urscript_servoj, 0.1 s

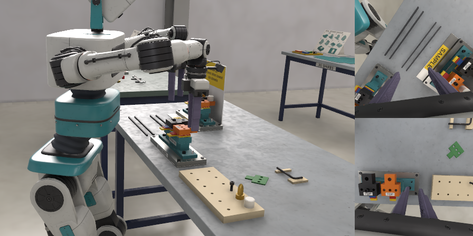R joints 106 29 -97 104 -76 87 54, 420 -87 137, 0 0 -100, 35 -94 0, 28. L joints 100 71 -83 130 -77 100 -137, 330 281 152, 0 0 -100, 30 95 0, 87. Torso joints 365. Base. Camera 455 -1417 546, -6 96 -28, 100 8 5
servoj([1.8486, 0.4979, -1.6924, 1.8206, -1.3311, 1.5201, 0.9469]) # right
rq_move(199) # right
servoj([1.7396, 1.2396, -1.4451, 2.2740, -1.3444, 1.7479, -2.3893]) # left
rq_move(82) # left
set_torso([0.365])
set_base([0.000, 0.000, 0.0000])

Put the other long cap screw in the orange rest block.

servoj([1.8095, 0.5938, -1.6873, 1.7884, -1.3783, 1.5496, 0.4678]) # right
servoj([1.7399, 1.2390, -1.4452, 2.2733, -1.3445, 1.7489, -2.3892]) # left
set_base([0.000, 0.000, -0.0004])
